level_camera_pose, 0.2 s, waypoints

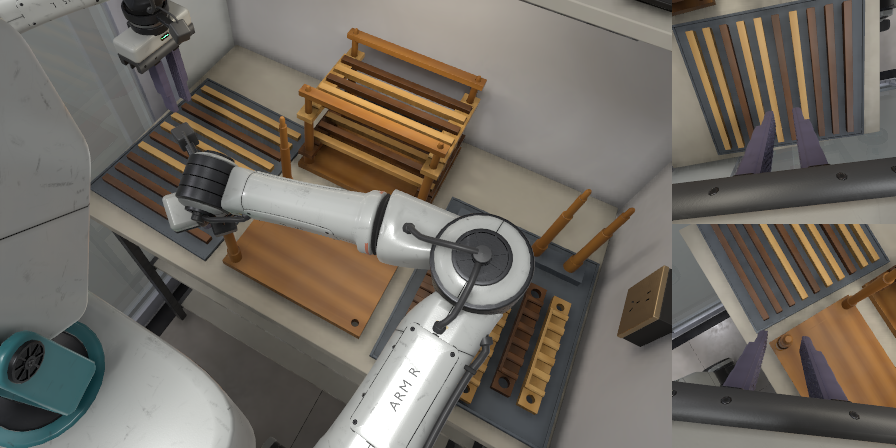R -164 666 405, -15 91 39, 93 0 36, 45. L -279 657 660, 0 100 0, -54 0 -84, 25. Base. Camera 846, 3 86 51, 100 -4 0
R459666351485591539593500536045 L430664415500600500446500416025 B500500500

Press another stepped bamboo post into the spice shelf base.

R465664346486591540594500533045
